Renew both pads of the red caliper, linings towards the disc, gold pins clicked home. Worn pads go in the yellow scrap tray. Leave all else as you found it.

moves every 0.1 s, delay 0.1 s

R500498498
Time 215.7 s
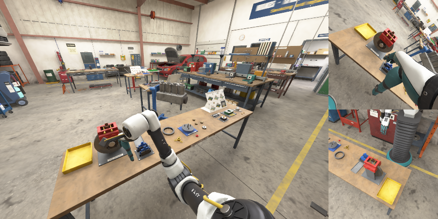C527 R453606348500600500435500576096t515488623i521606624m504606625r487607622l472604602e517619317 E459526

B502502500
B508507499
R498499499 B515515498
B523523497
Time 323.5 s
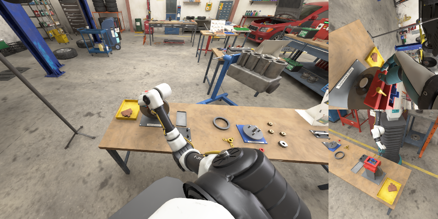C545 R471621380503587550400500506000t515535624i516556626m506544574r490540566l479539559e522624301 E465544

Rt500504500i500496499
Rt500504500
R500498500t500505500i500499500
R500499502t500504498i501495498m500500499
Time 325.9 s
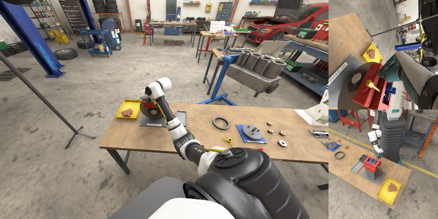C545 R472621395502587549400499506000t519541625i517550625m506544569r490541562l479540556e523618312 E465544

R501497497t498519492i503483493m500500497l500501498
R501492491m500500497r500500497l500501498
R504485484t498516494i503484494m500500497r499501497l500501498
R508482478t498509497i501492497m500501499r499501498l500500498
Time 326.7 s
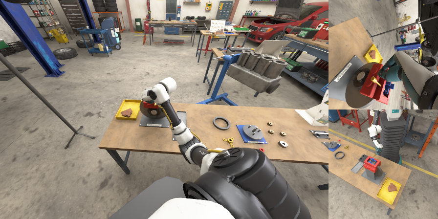C545 R479616383503586550400500506000t517539625i517550625m506544567r490541559l479541554e532622306 E465544

R510513498m500500504r500500504l500499503
R503511506
R499506512m500500502
R499502515r500500501l500500501
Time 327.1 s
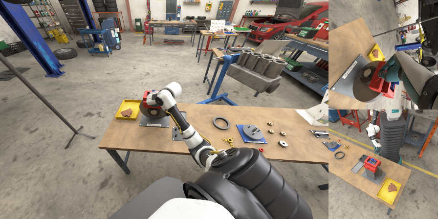C545 R483620381503587550400500506000t516539625i517550625m506543573r490540565l479539559e541623304 E465544

R500500519
R501501523
R501502525
R501502524
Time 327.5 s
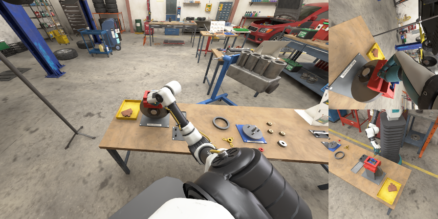C545 R483621387503587549400499506000t519538626i517549625m506543574r490540566l478539559e541621309 E465544

R501502521
R500502518
R500503515
R500503512
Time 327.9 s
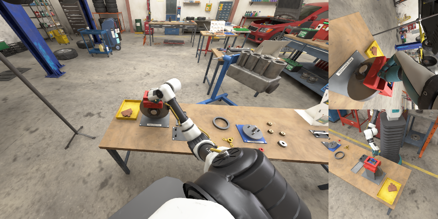C545 R484621392502587549400499506000t519538626i517549625m506543574r490540566l478539560e540618312 E465544

R500503509
hold
hold
R500502506t496503499i499504501
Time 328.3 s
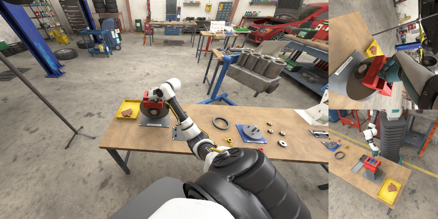C545 R484621394502587549400499506000t519538626i517548625m506543574r490540566l478539560e539618313 E465544

R500501503t496495500i498513503
R499497498t496485499i498522501
R499492493t496482499i497525502
R496481490t498485499i498529500
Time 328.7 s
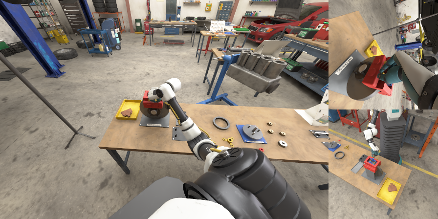C545 R484620392503587550400499506006t516529625i516558626m506543574r490540566l478539560e540618311 E465544

R495469489t499493499i499512498
R492457493i500502499
R491452497
R489450501
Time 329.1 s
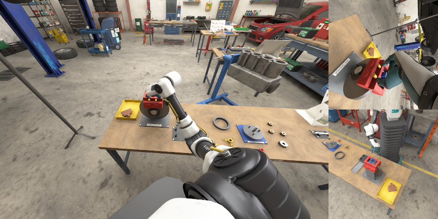C545 R482608389503587550400499506025t515519624i515576625m506543574r490540566l478539560e537616313 E465544

R490453503
R492463503
R494475501
R497487499
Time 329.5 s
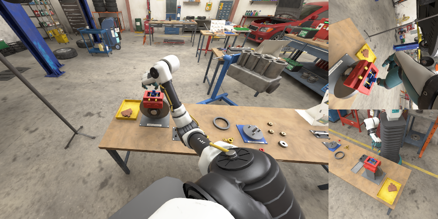C545 R479592390503587550400500506025t515519624i515575626m506543574r490540566l478539560e527608321 E465544

R499493498
hold
hold
hold
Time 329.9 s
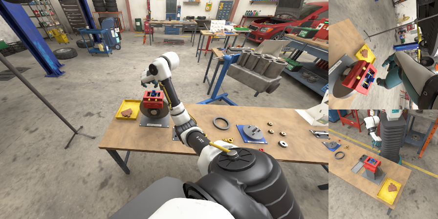C545 R478590390503587550400500506025t515519624i515575626m506543574r490540566l478539560e525607322 E465544

hold
hold
hold
hold
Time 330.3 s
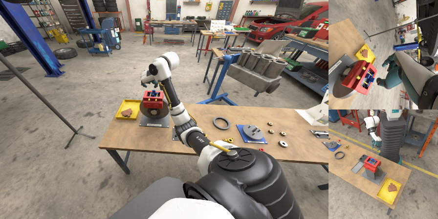C545 R478590390503587550400500506025t515519624i515575626m506543574r490540566l478539560e525607322 E465544

hold
hold
hold
hold
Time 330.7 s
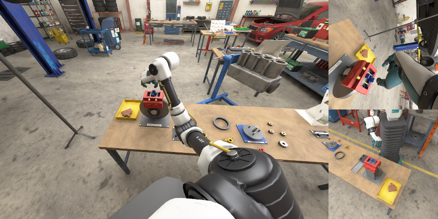C545 R478590390503587550400500506025t515519624i515575626m506543574r490540566l478539560e525607322 E465544

done
